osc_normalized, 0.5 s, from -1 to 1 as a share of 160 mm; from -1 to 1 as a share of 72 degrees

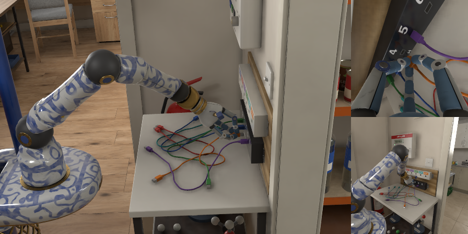R 690 146 952, 74 2 -67, -67 0 -74, 7, tips 0 -6 145, 12 6 146, -13 7 146. Base. Camera 553 -1216 1763, -4 88 -48, 100 1 -6

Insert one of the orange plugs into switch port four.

[0.091, 0.000, -0.004, 0.000, 0.000, 0.000, 1.00, 0.000, 0.000, 0.000, 0.000, 0.000, 0.000, 0.000, 0.000, 0.000, 0.000, 0.000, 0.000]
